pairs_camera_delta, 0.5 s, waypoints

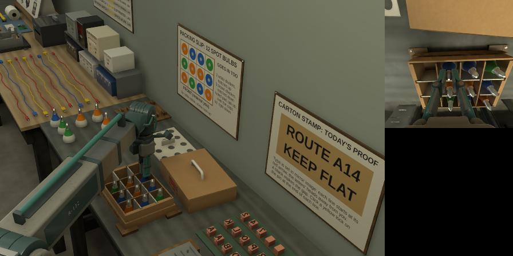R -164 149 1601, -2 85 52, 53 45 -72, 12. Base. Camera 1868, 2 -85 -52

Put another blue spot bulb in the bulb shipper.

position x=+0 y=+4 z=+2 grip=+16 | base forward=+0 left=+0 turn_left=+0.0
